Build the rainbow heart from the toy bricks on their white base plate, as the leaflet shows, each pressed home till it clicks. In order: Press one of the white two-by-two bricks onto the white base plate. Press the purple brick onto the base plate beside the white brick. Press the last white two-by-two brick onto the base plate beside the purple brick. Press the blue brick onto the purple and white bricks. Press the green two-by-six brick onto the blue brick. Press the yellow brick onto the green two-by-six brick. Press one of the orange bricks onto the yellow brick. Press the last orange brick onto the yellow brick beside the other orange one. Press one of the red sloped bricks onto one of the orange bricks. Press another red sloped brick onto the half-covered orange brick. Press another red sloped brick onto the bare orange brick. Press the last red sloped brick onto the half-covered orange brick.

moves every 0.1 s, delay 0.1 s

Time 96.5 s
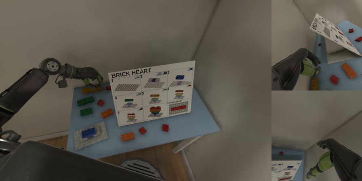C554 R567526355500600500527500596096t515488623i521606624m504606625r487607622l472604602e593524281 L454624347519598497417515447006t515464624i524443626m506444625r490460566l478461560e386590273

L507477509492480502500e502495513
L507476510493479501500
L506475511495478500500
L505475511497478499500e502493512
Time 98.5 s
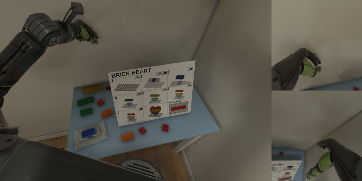C554 R567526355500600500527500596096t515488623i521606624m504606625r487607622l472604602e593524281 L459573369546581537535523409006t515464624i524443626m506444625r490460566l478461560e389576290

L500494499501498498500
L501497499
hold
hold
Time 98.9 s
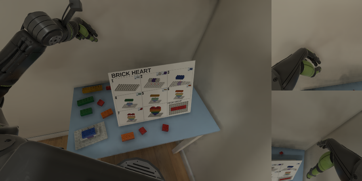C554 R566526355500600500527500596096t515488623i521606624m504606625r487607622l472604602e593524281 L459572370547579539537523410006t515464624i524443626m506444625r490460566l478461560e389576290

L494510493499500502500t500503500i500496500m500496500
L487523488498500504500t500515500i500484500m500484500
L480535483496499506500t500522500i500480500m500478500
L476543480493499508500i500483500m500482500
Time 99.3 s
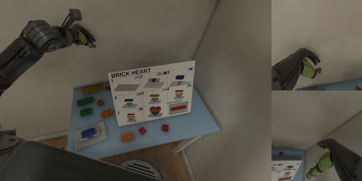C554 R566526355500600500527500596096t515488623i521606624m504606625r487607622l472604602e593524281 L453582366542583537536522409031t515476625i524430626m506430625r490460566l478461560e383573282

L474548478491499510500
L474548478491499511500e486471480
L474548479490499512500e490475486
L475548479489498512500e495484493
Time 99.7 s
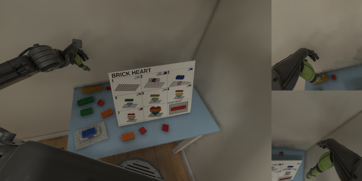C554 R567526356500600500527500596096t515488623i521606624m504606625r487607622l472604602e593524282 L441604357527593525535515407050t515486624i524421626m506421625r490460566l478461560e376561273

L475549479489498512500e498495496
L475550480489499512500e500504498
L479553483490499511500e504522500
L485553487491498510500e506534501
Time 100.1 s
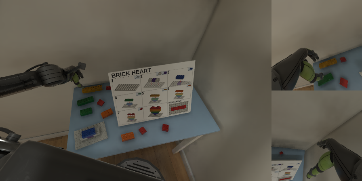C554 R567526356500600500527500596096t515488623i521606624m504606625r487607622l472604602e593524282 L430627348510599510535506406051t515486624i524421626m506421625r490460566l478461560e376562272

L491549491492498508500e509539501
L496542496495499506500
L499533498497500504500
L500523498
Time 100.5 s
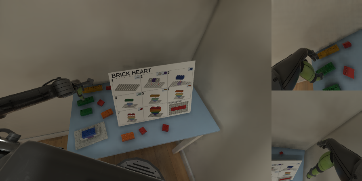C554 R567526356500600500527500596096t515488623i521606624m504606625r487607622l472604602e593524281 L427647345500600501536501407051t515486624i524421626m506421625r490460566l478461560e380577272

L500510499
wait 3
L501499499
hold
hold
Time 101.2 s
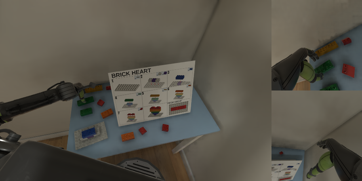C554 R567526356500600500527500596096t515488623i521606624m504606625r487607622l472604602e593524281 L426650346500600501536501407051t515486624i524421626m506421625r490460566l478461560e381580271

hold
L501508496499500500500t500496500i500502500m500501500
L501518494t500492499i499504499m500503499r500500499l501500499
L501520495t500497500i500502500m500501500r499500500l501500500
L500515497500499500500t500494500i500504500m500503500r500500499l500500499
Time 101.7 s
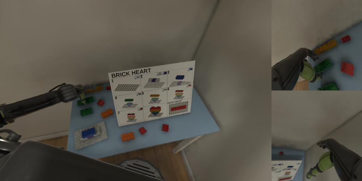C554 R567526356500600500527500596096t515488623i521606624m504606625r487607622l472604602e593524281 L427656344500600500536500407043t515481624i524424625m506422625r490460566l479461559e382583271

L500507498t500499500i500501500m500500501r500500501l500500501
Lt500494499i500504499m500503499r500500499l500500499
L501499499t499503500i500499500m500501500r500500501l500500501
hold
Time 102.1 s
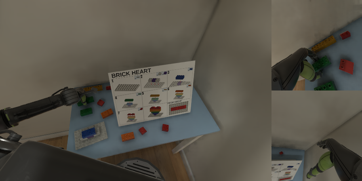C554 R567526356500600500527500596096t515488623i521606624m504606625r487607622l472604602e593524281 L427659344500600500536500407037t515478624i524427625m506424625r490460565l479461559e383585270

Lt500498501i500504501m500504501
L500499499t500496500i500505500
L500500499i500506500m500505500
Lt500496500i500506500m500506500
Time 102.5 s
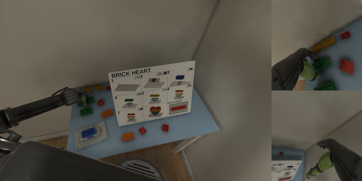C554 R567526356500600500527500596096t515488623i521606624m504606625r487607622l472604602e593524281 L426659344500600500536500407032t515477624i524430626m506428626r490460566l478461560e383585270

Li500506500m500505500
Lt500501500i500501500m500505500
Lt500498499i500503499m500501499
Lt501492498i499505498m500502498r500500498l501500498
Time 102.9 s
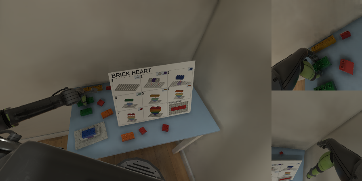C554 R567526356500600500527500596096t515488623i521606624m504606625r487607622l472604602e593524281 L426659344500600500536500407030t515478624i524433626m506433626r490460566l478461560e383585270

L501496499t501486497i499507498m500504498r500500497l501500497
L501484499500502500500t501486497m500505498
L501470500500506500500m500505499r500500497l501500497
L501462500500517501500r500500497
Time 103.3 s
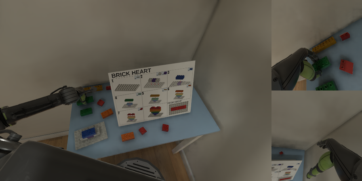C554 R567526356500600500527500596096t515488623i521606624m504606625r487607622l472604602e593524281 L427653344500600499532499405027t515475624i524434625m506433625r490460563l479461557e381580271

L501462499500528500500r500500497l500500498
L501465498500533500500r500500497l500500498
L502468497500533500500
L503471495500534500500r500499497l500499498
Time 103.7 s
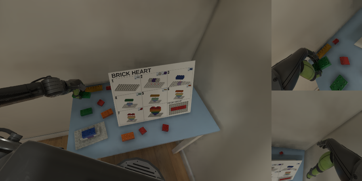C554 R567526355500600500527500596096t515488623i521606624m504606625r487607622l472604602e593524282 L427638344499600499487499401027t515475624i524434625m506433625r491460560l479461554e375556271

L503474492500533499500
L504481491500527499500
L504487490500521499500r499499498l500499498
L504491489500518500500
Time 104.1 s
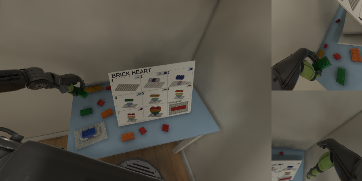C554 R567526356500600500527500596096t515488623i521606624m504606625r487607622l472604602e593524281 L428630340500600499448499415027t515475624i524434625m506433625r490459557l479460552e376538272

L504492490500517500500e507480507
L504495489500517500500t502487497r500498499l500499499e501496499
L505497488500518500500e495510492
L506498486500519499500e492517488
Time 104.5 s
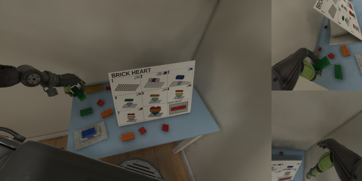C554 R567526355500600500527500596096t515488623i521606624m504606625r487607622l472604602e593524281 L429628336499600499428499431027t515475624i524434625m506433625r490457556l478458551e377534271

L507499484500522499500e494518492
L508501481500528500500
L509503478500533500500
L509505478500534500500
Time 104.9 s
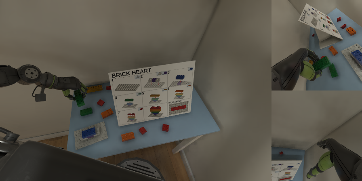C554 R567526356500600500527500596096t515488623i521606624m504606625r487607622l472604602e593524282 L433629328500600500406500465027t515475624i524434625m506433625r490457556l478458551e375541269

L508506478500534500500
L508505478500534500500
L508505478500533501500
L508506477500533501500
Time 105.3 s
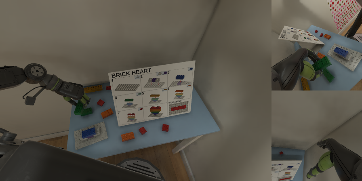C554 R567526356500600500527500596096t515488623i521606624m504606625r487607622l472604602e593524281 L436632319500600500401500516027t515475624i524434625m506433625r490457556l478458551e375551271

L508506477499533500500
L509507476499533500500
L509507475500533500500
L509507474500533500500
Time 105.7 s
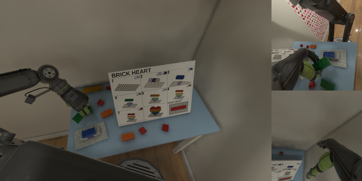C554 R567526356500600500527500596096t515488623i521606624m504606625r487607622l472604602e593524281 L439635309500600500422500562027t515475624i524434625m507433625r490457556l478458551e377563274

L510509472500533501500
L511511470500533501500
L511512472499527500500
L509513478499517500500
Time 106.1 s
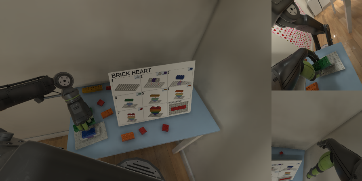C554 R567526355500600500527500596096t515488623i521606624m504606625r487607622l472604602e593524281 L443640297500600500459501591027t515475624i524434625m507433625r490457556l478458551e381574277

L505510486500509500500
L502504493
hold
hold
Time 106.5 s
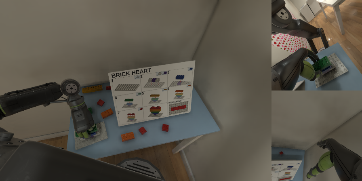C554 R567526356500600500527500596096t515488623i521606624m504606625r487607622l472604602e593524282 L445643293500600499466501594027t515475624i524434625m507433625r490457556l478458551e382577277

L501499499
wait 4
L500505499500499501500
L499511500499497501500
L499508500
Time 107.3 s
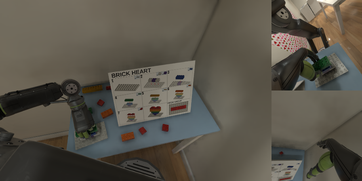C554 R567526356500600500527500596096t515488623i521606624m504606625r487607622l472604602e593524282 L445645294500600499465501594027t515475624i524434625m507433625r490457556l478458551e382578277

hold
hold
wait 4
L501499498
L502499498
